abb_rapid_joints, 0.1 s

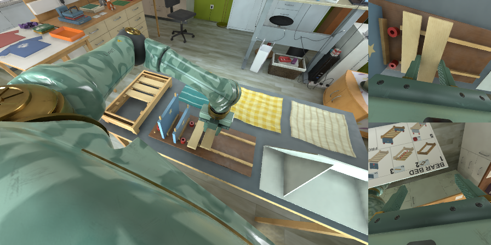R joints 141 38 -141 70 -111 130 -51, 478 -427 385, -20 -28 -94, 32 -93 20, 110. L joints 85 34 -102 114 104 -92 123, 382 118 78, 0 -1 -100, 24 -97 1, 39. Torso joints 420. Base. Head 37 56. Camera 97 43 545, 44 34 -83, 60 -80 0
T_ROB_R: MoveAbsJ [140.7,38.4,-140.8,70.1,-111.3,130.0,-50.8], vmax, fine, tool0;
T_ROB_R: g_MoveTo 110.0;
T_ROB_L: MoveAbsJ [85.3,34.0,-101.9,113.7,104.2,-92.5,123.5], vmax, fine, tool0;
T_ROB_L: g_MoveTo 38.8;
Set_torso [419.9];
Set_base [0.0,0.0,0.0];
Set_head [37.2,56.2];

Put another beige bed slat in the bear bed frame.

T_ROB_L: MoveAbsJ [92.3,34.4,-100.9,115.4,113.1,-95.9,126.0], vmax, fine, tool0;
T_ROB_L: g_MoveTo 28.9;
Set_base [0.1,0.2,0.0];
